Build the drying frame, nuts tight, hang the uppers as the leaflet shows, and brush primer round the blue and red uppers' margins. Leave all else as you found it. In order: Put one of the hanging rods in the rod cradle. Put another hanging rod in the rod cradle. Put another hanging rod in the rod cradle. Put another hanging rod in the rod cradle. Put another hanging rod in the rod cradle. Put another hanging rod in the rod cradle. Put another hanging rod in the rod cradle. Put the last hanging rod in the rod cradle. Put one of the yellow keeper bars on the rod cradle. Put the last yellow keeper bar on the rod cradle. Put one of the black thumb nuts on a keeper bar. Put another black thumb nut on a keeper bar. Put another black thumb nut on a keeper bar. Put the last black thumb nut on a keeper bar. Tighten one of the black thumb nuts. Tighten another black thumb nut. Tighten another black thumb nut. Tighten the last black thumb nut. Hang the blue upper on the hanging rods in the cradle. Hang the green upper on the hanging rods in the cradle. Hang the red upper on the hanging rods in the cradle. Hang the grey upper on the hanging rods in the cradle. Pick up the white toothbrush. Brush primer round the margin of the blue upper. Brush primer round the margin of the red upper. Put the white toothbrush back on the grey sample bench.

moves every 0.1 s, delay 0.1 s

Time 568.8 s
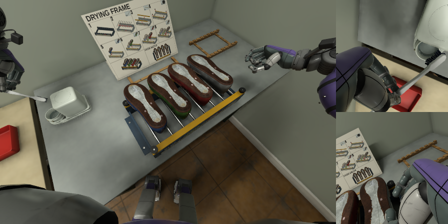C563 R578589349418557496498505600013t517527607i517567608m506544574r490540566e612567253 L358588319478544413536421451000t516462624i521447625m503448625r488450621e387546277 E506563

L481526482502485502500
L489534489501491501500
L496534497
L500522500
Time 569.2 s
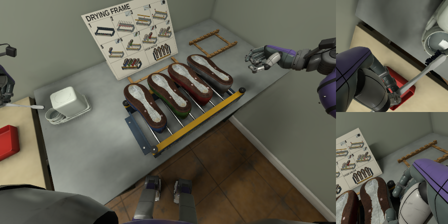C563 R578589349418557496499505600013t517527607i517567608m506544574r490540566e612567253 L351598311496546411548423458000t516462624i521447625m503448625r488450621e386549275 E506563

hold
hold
hold
L502512501501501499500
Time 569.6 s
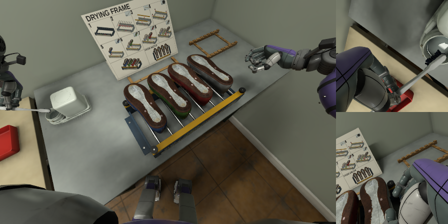C563 R578589349418557496498505600013t517527607i517567608m506544574r490540566e612567253 L351604311496546411548423457000t516462624i521447625m503448625r488450621e387551275 E506563

L503523501501501497500t500466482i498525487m501506497
L504526500501501496500
L503521500501501497500
L502515500
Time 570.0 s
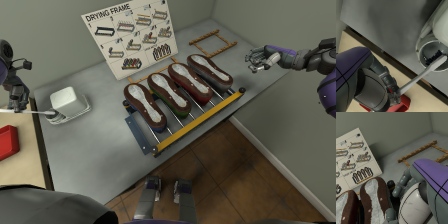C563 R578589349418557496498505600013t517527607i517567608m506544574r490540566e612567253 L352611311496547412545422456000t516462624i521447625m504448625r488450621e389554276 E506563

L501508500i497523487m501507496
hold
L500499500
L499490500
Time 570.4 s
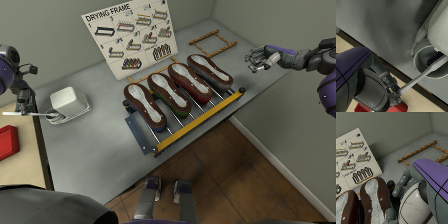C563 R578589349418557496498505600013t517527607i517567608m506544574r490540566e612567253 L352616311496548412544422455000t516462624i522447625m504448625r488450621e390555277 E506563

L498481500
L497473499
L496471499
L497482499
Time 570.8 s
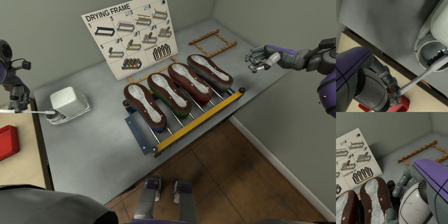C563 R578589349418557496498505600013t517527607i517567608m506544574r490540566e612567253 L352609311496548412544422455000t516462624i522447625m504448625r488449621e388552275 E506563

L499494500
hold
hold
L496489503498504501500
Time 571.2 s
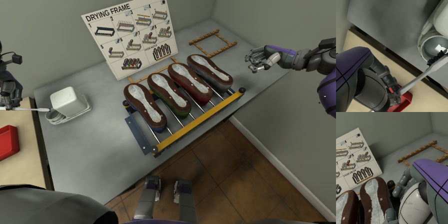C563 R578589349418557496498505600013t517527607i517567608m506544574r490540566e612567253 L351604311496548412544422455000t516462624i522447625m504448625r488449621e387551274 E506563

L491478506496509502500
L486472506494513502500
L483471503492516502500
L482471503491518503500
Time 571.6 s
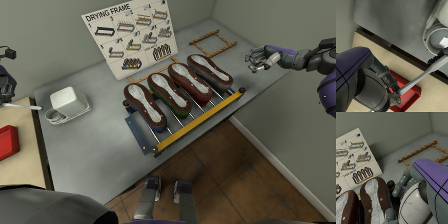C563 R578589349418557496498505600013t517527607i517567608m506544574r490540566e612567253 L347596313485543411540421455000t516462624i522447625m504448625r488449621e387548277 E506563

L484473505492519503500
L489476509493518501500
L494479511494518500500
L499483515494519500500
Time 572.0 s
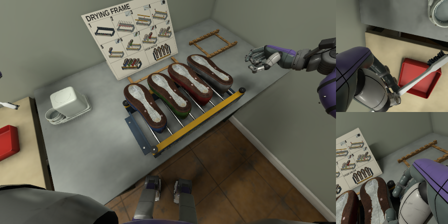C563 R578589349418557496498505600013t517527607i517567608m506544574r490540566e612567253 L339584315460532414531416455000t516462624i522447625m504448625r488449621e387544278 E506563

L501486516494519499500
L505488519495518498500
L507490521495518498500e502495504
L510492523495519498500
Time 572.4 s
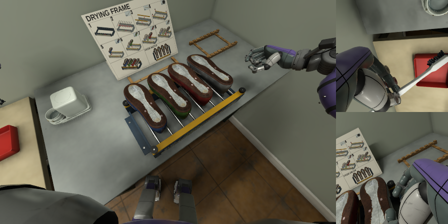C563 R578589349418557496498505600013t517527607i517567608m506544574r490540566e612567253 L339577323438526426516412455000t516462624i522447625m504448625r488449621e387543278 E506563

L512493523495519497500
L514494523496518496500
L515494522496518497500
L518494523496519497500
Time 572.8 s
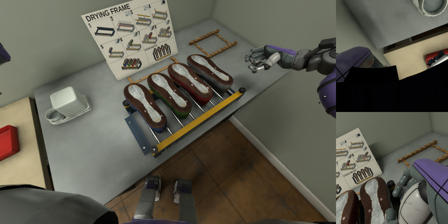C563 R578589349418557496498505600013t517527607i517567608m506544574r490540566e612567253 L343574334421525445500409459000t516462624i522447625m504448625r488449621e388542281 E506563

L521495523497519497500
L524496523497519497500
L526496523497519497500
L529497523498518497500
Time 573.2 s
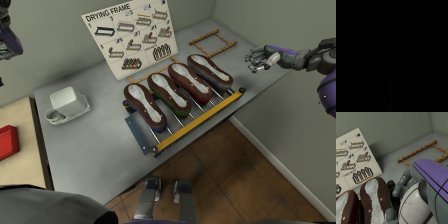C563 R578589349418557496498505600013t517527607i517567608m506544574r490540566e612567253 L352572345409526468485407466000t516462624i522447625m504448625r488449621e389542283 E506563

L531498523498519497500
L534498523498520497500
L534498523499519497500
L535499523499519497500
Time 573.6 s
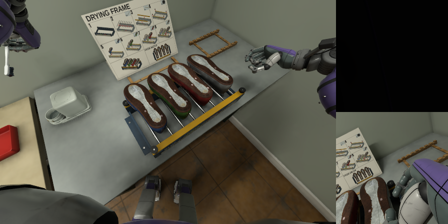C563 R578589349418557496498505600013t517527607i517567608m506544574r490540566e612567253 L365571355405529494473407475000t516462624i522447625m504448625r488449621e391542285 E506563

L535499523499519497500
L535498523499519497500
L535498523498519497500
L535498523498519497500e508497509
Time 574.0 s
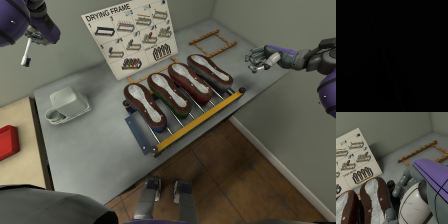C563 R578589349418557496498505600013t517527607i517567608m506544574r490540566e612567253 L380570366408534520463408486000t516462624i522447625m504448625r488449621e395543289 E506563

L535498521499519497500e507498508
L536497518500519497500
L537497515500519497500
L539496512500519497500t502466482i497523488m500508496r501505497
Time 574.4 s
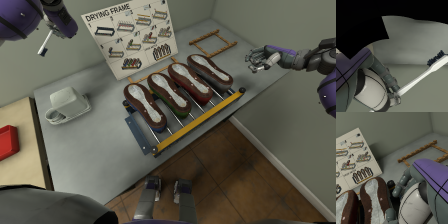C563 R578589349418557496498506600013t517527607i517567608m506544574r490540566e612567253 L396569376419538545457410499000t516462624i522447625m504448625r488449621e398543293 E506563

L540496508500519498500
L543495504501519497500
L546494500501520497500i498524487m501507496r500503498
L547492496502520497500
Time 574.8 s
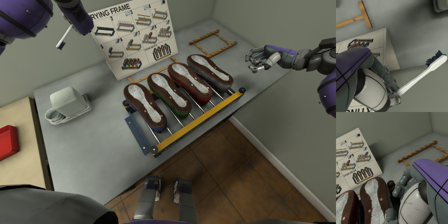C563 R578588349418557496498505600013t517527607i517567608m506544574r490540566e612567253 L415567381437541566455411511000t516462624i521447625m503448625r488450620e401544295 E506563

L548492493502519496500
L549492491502519496500
L548493490502519497500
L549492490502519497500
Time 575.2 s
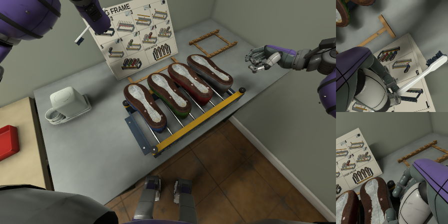C563 R578588349418557496498505600013t517527607i517567608m506544574r490540566e612567253 L436564379460541582455413522000t516462624i521447625m503448624r488450620e402545296 E506563

L549492491503519496500
L550491491503519496500
L549492491502519497500e510499508
L549491492502519497500
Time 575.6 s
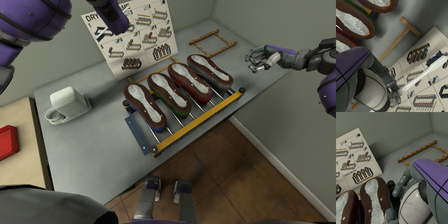C563 R578588349418557496498505600013t517527607i517567608m506544574r490540566e612567253 L459561375487539591459414531000t516462624i521447625m503448624r488450620e405546298 E506563

L548492492502519497500
L550493491502520496500
L549492492503520496500t501466482i498525487r500502499
L549492492503519497500
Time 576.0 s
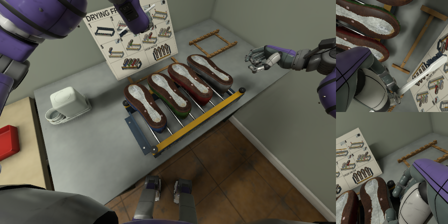C563 R578589349418557496498505600013t517527607i517567608m506544574r490540566e612567253 L481557371515536592465415539000t516462624i521447625m503448624r488450620e412547303 E506563

L549493492502519497500
L550497493502519496500
L548504493502519496500
L542519494502517497500
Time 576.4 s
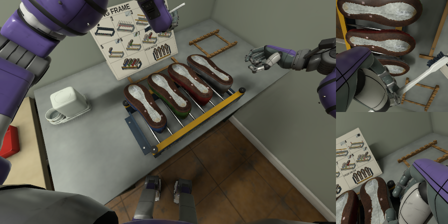C563 R578589349418557496498505600013t517527607i517567608m506544574r490540566e612567253 L504554367543531585472415545000t515462624i521447625m503448625r487449620e421548308 E506563

L536533494502514498500
L521546497502508498500
L507552499501503499500
L500549499
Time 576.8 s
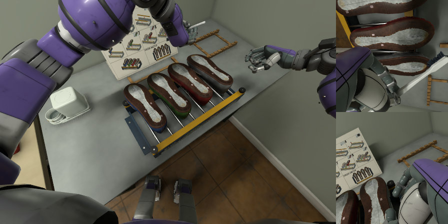C563 R578589349418557496498505600013t517527607i517567608m506544574r490540566e611567253 L519567365560527576479415548000t515462624i521447625m503448625r487449620e428555307 E506563

L500539499
L500523500
L499508500
hold
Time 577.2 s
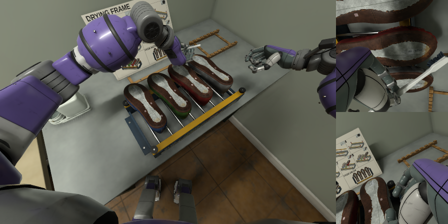C563 R578589349418557496498505600013t517527607i517567608m506544574r490540566e612567253 L520583365560527575479415548000t515462624i521447625m503448625r487449620e427563303 E506563

hold
L500506501500501500500
L500512501
L503518496
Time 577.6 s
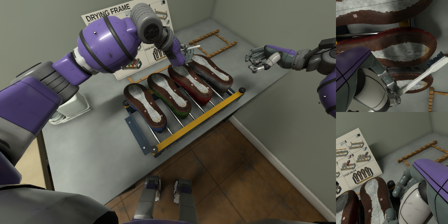C563 R578589349418557496498505600013t517527607i517567608m506544574r490540566e612567253 L519584365560527575479415548000t515462624i521447625m503448625r487449620e427564303 E506563

L507521491
L509520488
L510516488
L511510496
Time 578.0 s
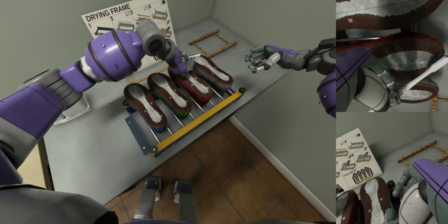C563 R578589349418557496498505600013t517527607i517567608m506544574r490540566e612567253 L522592362561527575479415548000t515462624i521447625m503448625r487449620e428568301 E506563

L512505504
L515500505
L517499501
L520497496
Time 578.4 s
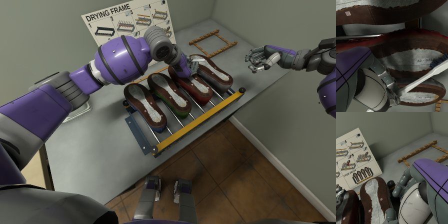C563 R578589349418557496498505600013t517527607i517567608m506544574r490540566e612567253 L527595362561527575479415548000t514462624i521448625m503447625r487447622e432569302 E506563

L522496492
L523495488
L522496484
L521496479
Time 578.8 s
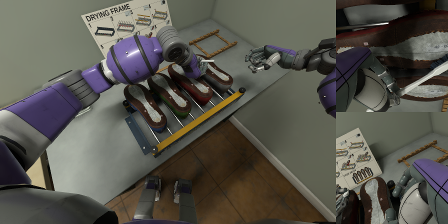C563 R578589349418557496498505600013t517527607i517567608m506544574r490540566e612567253 L536594359561527575479415548000t514462624i521448625m503447625r487446622e439569303 E506563

L518497476
L515498473
L513498471
L512499470
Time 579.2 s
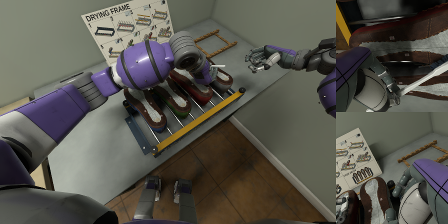C563 R578589349418557496498505600013t517527607i517567608m506544574r490540566e612567253 L544592349561527575479414547000t514462624i521448625m503447625r487446622e444571303 E506563

L512500470
L515500471t503466482i498523487m501509495r502506497
L518499472
L520498474
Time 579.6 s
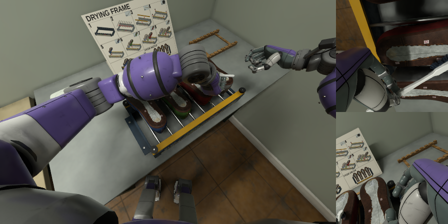C563 R578589349418557496498505600013t517527607i517567608m506544574r490540566e612567253 L550592336561527575479414547000t514462624i521448625m503447625r487446621e448574301 E506563

L520497475
L519497474
L516497473
L511497477
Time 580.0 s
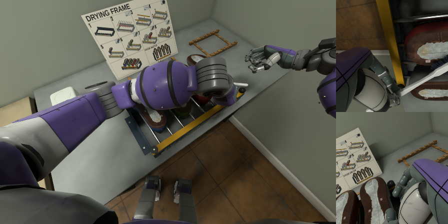C563 R578589349418557496498505600013t517527607i517567608m506544574r490540566e612567253 L558591325561527575479414548000t514462624i521448625m503447625r488447621e457576300 E506563

L508497482e511506494
L504499485t504465482i498522488r500505498
L501499485
L499499486
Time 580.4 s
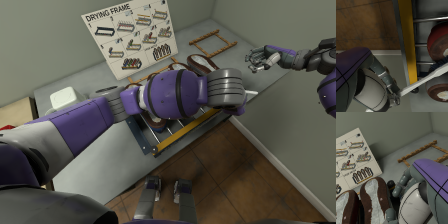C563 R578589349418557496498505600013t517527607i517567608m506544574r490540566e612567253 L561590316561527575479415548000t514462624i521448625m503447625r488447621e462578298 E506563

L498497487
L499484491
L501472495
L501478498
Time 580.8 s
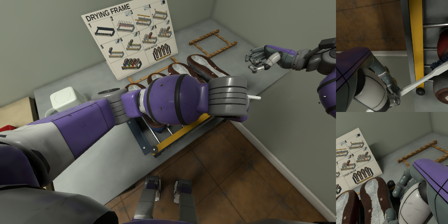C563 R578589349418557496498505600013t517527607i517567608m506544574r490540566e612567253 L561587311561527575479415548000t514462624i521448625m503447625r488447621e463578298 E506563

L500492500
hold
hold
L489498516
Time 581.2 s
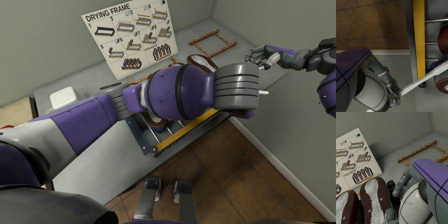C563 R578589349418557496498505600013t517527607i517567608m506544574r490540566e612567253 L561581310561527575479415548000t514462624i521448625m503447625r488447621e465576299 E506563

L478496533
L471498542t505465482
L472502540
L473504540e469497502
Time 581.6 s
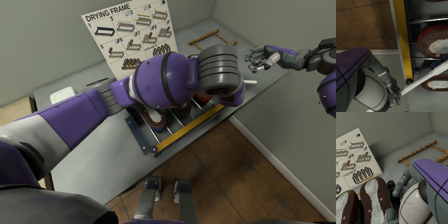C563 R578589349418557496498505600013t517527607i517567608m506544574r490540566e612567253 L553580322561527575479415548000t514462624i521448625m503447625r488447621e456574302 E506563

L473504540
L472504540
L472503539
L472504540500499500500
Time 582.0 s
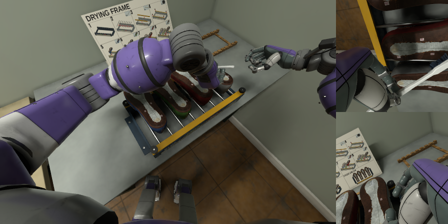C563 R578589349418557496499505600013t517527607i517567608m506544574r490540566e612567253 L542581339561527575479415548000t515462624i521448625m503448624r488448621e443571303 E506563

L473504539
L472504540
L473504538
L476507534
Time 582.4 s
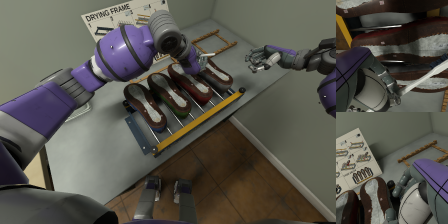C563 R578589349418557496499505600013t517527607i517567608m506544574r490540566e612567253 L530583356560527575479415548000t515462624i521448625m503448624r488448621e434568303 E506563

L482511526
L494517510
L504521495
L509520487
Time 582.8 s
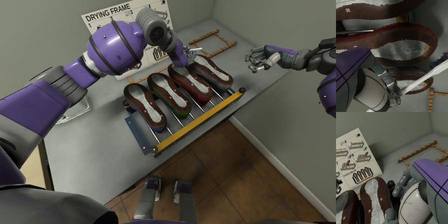C563 R578589349418557496499505600013t517527607i517567608m506544574r490540566e612567253 L522588367560527575479415548000t515462624i521448625m503448624r488448621e431567303 E506563

L509515487
L501510488
L493504489
L491500486
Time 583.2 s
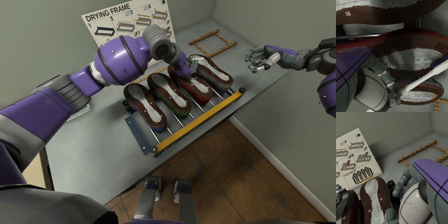C563 R578589349418557496498505600013t517527607i517567608m506544574r490540566e612567253 L525595362560527575479415547000t515463624i521448625m503448624r488448621e431571300 E506563

L494498483
L498496479
L501496477e495506493
L504496476e499507494
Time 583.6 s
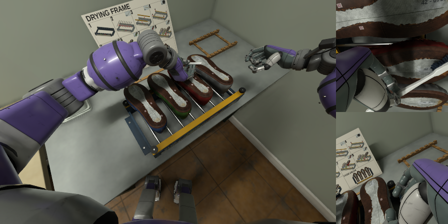C563 R578589349418557496498505600013t517527607i517567608m506544574r490540566e612567253 L522594355560527575479415547000t515463624i521448625m503448624r488447621e427572298 E506563

L508496477
L514497477
L519497476
L522498478
